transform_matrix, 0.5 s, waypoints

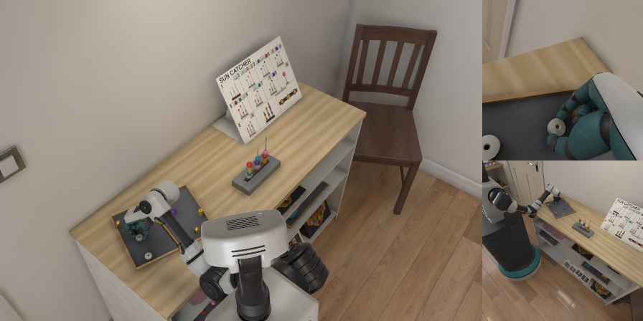R 611 -64 820, -8 12 -99, 83 56 0, 11, tips 15 27 125, 15 63 126, 7 44 74, -10 40 66, -21 39 60. Base. Camera -227 303 2063, 48 -50 -72, -72 -70 0
matrix: -0.551 0.830 -0.079 0.611 0.822 0.557 0.120 -0.064 0.143 0.001 -0.990 0.820; gripper: 0.011; thumb: 0.015 0.027 0.125; index: 0.015 0.063 0.126; middle: 0.007 0.044 0.074; ring: -0.010 0.040 0.066; little: -0.021 0.039 0.060
base: 0.000 0.000 0.000

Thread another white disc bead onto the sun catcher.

matrix: -0.538 0.840 -0.075 0.608 0.832 0.543 0.115 -0.087 0.137 -0.001 -0.991 0.836; gripper: 0.000; thumb: 0.016 0.039 0.122; index: 0.017 0.053 0.123; middle: 0.007 0.044 0.069; ring: -0.010 0.040 0.061; little: -0.020 0.039 0.055
